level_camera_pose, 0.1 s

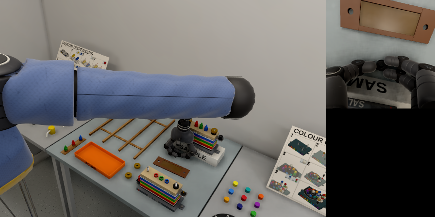R 150 946 981, 0 100 0, -93 0 37, 14, tips 0 -20 158, 15 16 160, -15 16 160. Base. Camera 948, 4 56 83, 100 -7 0
R537736495500600500407500537014t500500500i500500500m500500500 B500500500

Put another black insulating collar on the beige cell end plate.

Rt500502500i500500499
